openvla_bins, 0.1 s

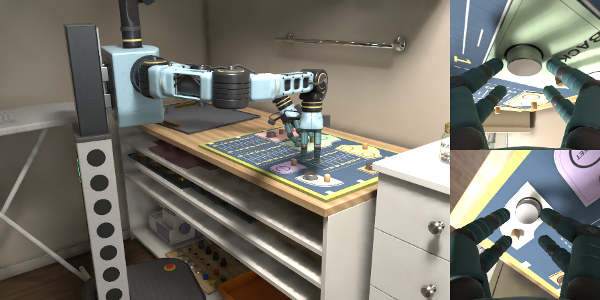R 252 18 1295, 2 98 21, 18 -21 96, 32, tips 19 -24 131, 19 24 131, -19 25 131, -19 -24 131. L 291 -41 1615, 50 86 4, 43 -29 85, 47, tips 18 31 131, 19 -32 131, -19 -31 131, -19 31 131. Base. Camera 506, -4 -95 -31

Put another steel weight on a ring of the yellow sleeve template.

128 128 128 128 128 128 73 128 128 128 128 128 128 128 128 128 128 128 128 127 128 129 128 128 128 108 128 128 128 128 128 128 128 128 128 128 128 128 128 128 128
